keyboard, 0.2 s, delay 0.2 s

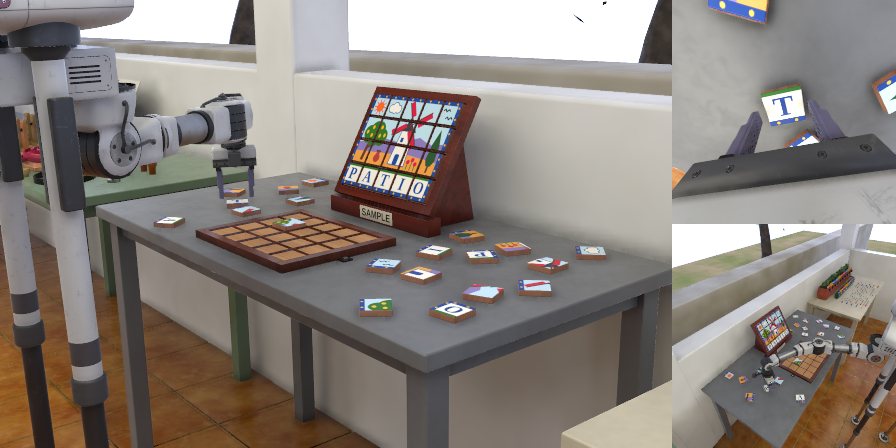R -271 477 2172, 1 100 0, 99 -1 14, 65. Base. Camera 512, -1 25 97, 100 3 0

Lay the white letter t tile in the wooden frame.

> d1 f9 w1
